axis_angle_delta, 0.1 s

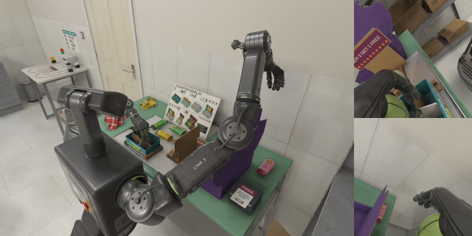R 601 -258 1381, 0 0 -100, 98 -19 0, 96, tips 15 -12 123, 21 106 124, 4 106 125, -13 107 122, -28 104 102. L 420 340 939, 4 -8 -100, -1 100 -8, 15, tips 15 -32 124, 24 -62 125, 7 -61 125, -10 -40 66, -21 -39 59. Base. Camera -154 -540 1732, 60 60 -54, 69 -72 -2

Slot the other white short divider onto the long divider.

right position: 0.0 0.0 0.0; rotation: 0.98 0.01 -0.19 0.1
left position: 1.3 -1.8 2.2; rotation: 0.72 0.68 -0.10 0.5; gripper: 1.5; thumb: 0.0 0.0 0.0; index: 0.1 -0.1 0.0; middle: 0.0 0.0 0.0; ring: 0.0 0.0 0.0; little: 0.0 0.0 0.0
base: 0.0 0.0 0.0
